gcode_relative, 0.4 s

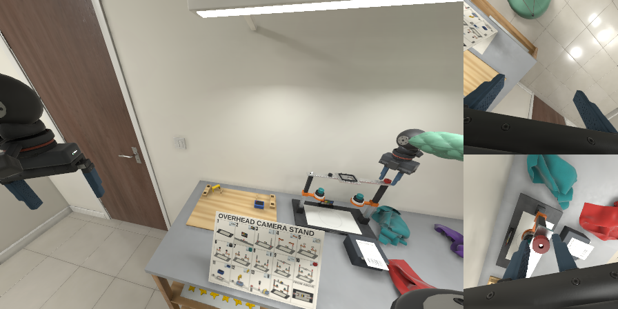R 479 -905 325, -2 -2 -100, -99 -13 2, 36. L 499 252 538, 0 0 -100, 0 100 0, 110. Base. Camera 145 -30 797, 83 -25 -50, -29 -96 0

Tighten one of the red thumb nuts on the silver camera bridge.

T1 G91 G1 X-0.4 Y0.6 Z0.1 A0.7 B0.3 C22.9 S36.2
